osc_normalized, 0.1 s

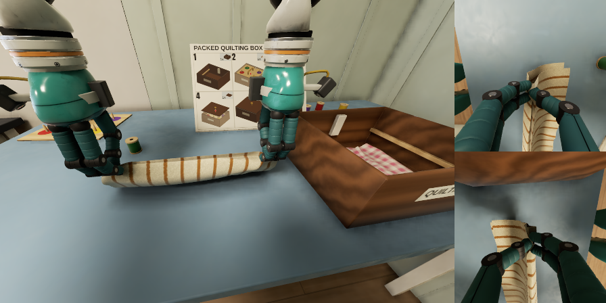R 422 -127 89, 0 -1 -100, -100 0 0, 0, tips 0 -5 145, 12 6 146, -12 7 146. L 425 154 88, 0 1 -100, 100 0 0, 0, tips 0 6 145, 12 -6 146, -12 -7 147. Base. Head -9 34. Camera 196 -13 255, 82 -12 -57, -15 -99 0

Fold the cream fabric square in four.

[-0.091, 0.001, -0.063, 0.000, 0.000, 0.000, 1.00, 0.000, 0.000, 0.000, 0.000, 0.000, 0.000, 0.000, 0.000, 0.000, -0.089, 0.005, -0.065, 0.000, 0.000, 0.000, 1.00, 0.000, 0.000, 0.000, 0.000, 0.000, 0.000, 0.000, 0.000, 0.000, 0.000, 0.000, 0.000, 0.000, 0.000]
